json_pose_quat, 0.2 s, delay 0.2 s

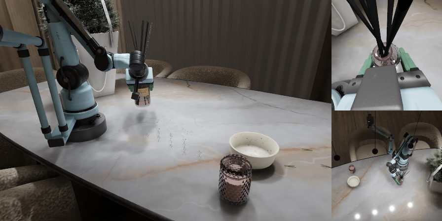R 225 111 876, 6 76 -64, 100 -9 0, 69. Camera 189 -744 1141, 14 90 -40, 98 -17 -4
{"arm": {"position": [0.225, 0.111, 0.876], "rotation": [0.286, -0.668, -0.613, -0.311], "gripper": 0.069}}

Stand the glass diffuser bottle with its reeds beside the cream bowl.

{"arm": {"position": [0.244, 0.097, 0.878], "rotation": [0.275, -0.689, -0.589, -0.321], "gripper": 0.050}}
